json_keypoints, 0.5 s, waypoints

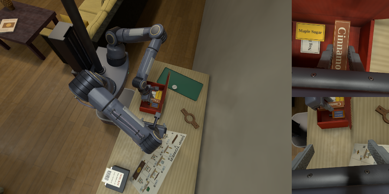R 443 -354 303, 1 54 -84, 100 -3 0, 110. L 410 -139 115, 42 -1 -91, -2 -100 0, 30. Base. Camera 415 -535 1027, -5 41 -91, 98 21 4
{"right": {"points": [441.9, -419.8, 403.3, 378.5, -352.8, 302.7, 508.5, -356.1, 302.5]}, "left": {"points": [359.4, -138.1, 223.5, 409.3, -163.8, 114.5, 410.4, -113.9, 114.7]}, "base": [0.0, 0.0, 0.000]}

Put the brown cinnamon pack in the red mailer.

{"right": {"points": [442.1, -420.1, 403.0, 378.6, -353.1, 302.5, 508.5, -356.4, 302.3]}, "left": {"points": [364.8, -137.6, 155.9, 415.0, -168.7, 47.2, 416.4, -108.9, 47.2]}}
